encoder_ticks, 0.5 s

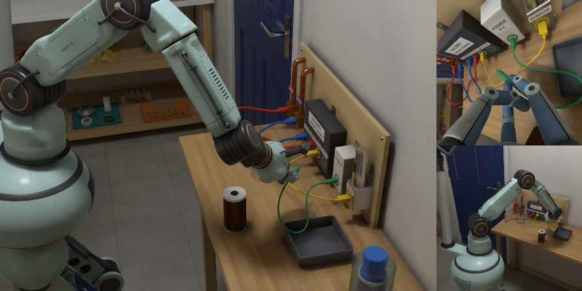R joints 46 41 99 78 51 37, 502 -300 122, 66 32 -68, -53 -45 -72, 11, tips 0 26 110, 7 0 150, -8 1 150. Torso joints 277. Base. Camera -37 -1307 920, 28 80 -53, 93 -35 -3
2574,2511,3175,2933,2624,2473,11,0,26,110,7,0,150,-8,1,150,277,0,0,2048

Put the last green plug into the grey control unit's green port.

2450,2465,3291,3238,2452,2648,0,0,26,110,1,0,146,0,0,146,277,0,0,2048
